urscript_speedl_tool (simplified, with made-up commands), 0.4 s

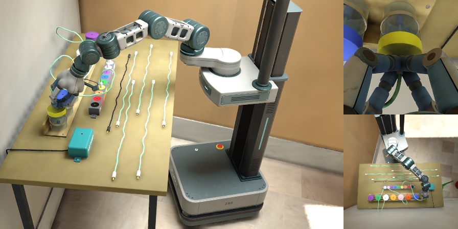R -396 920 1229, -52 85 -9, -48 -38 -79, 5, tips 0 -9 154, 8 0 154, 0 15 157, -17 0 158. Base. Camera 1049, 4 61 79, 100 -6 0

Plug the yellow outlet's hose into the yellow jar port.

speedl(in_tool([-0.015, 0.012, -0.031, 0.00, 0.00, 0.00]), a=5)
rq_move(255)
set_thumb([0.000, 0.000, 0.000])
set_index([0.000, 0.000, 0.000])
set_middle([0.000, 0.000, 0.000])
set_ring([0.000, 0.000, 0.000])
set_base([0.000, 0.000, 0.002])
